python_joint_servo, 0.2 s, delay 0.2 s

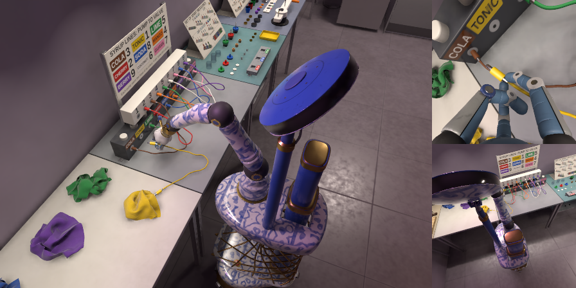R joints -22 22 -28 115 31 14 135, 605 -31 956, 56 -7 -83, -80 -29 -52, 18, tips 0 28 100, 10 6 146, -11 6 146. Torso joints 497. Base. Camera -134 858 2169, 28 -61 -74, -92 -40 -1
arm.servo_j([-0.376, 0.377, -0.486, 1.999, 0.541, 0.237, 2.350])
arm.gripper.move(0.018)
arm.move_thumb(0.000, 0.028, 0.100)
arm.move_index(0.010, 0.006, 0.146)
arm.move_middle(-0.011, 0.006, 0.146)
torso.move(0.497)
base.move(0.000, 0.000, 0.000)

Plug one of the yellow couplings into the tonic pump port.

arm.servo_j([-0.417, 0.545, -0.572, 1.941, 0.572, 0.084, 2.505])
arm.gripper.move(0.003)
arm.move_index(0.002, 0.005, 0.143)
arm.move_middle(-0.003, 0.005, 0.143)
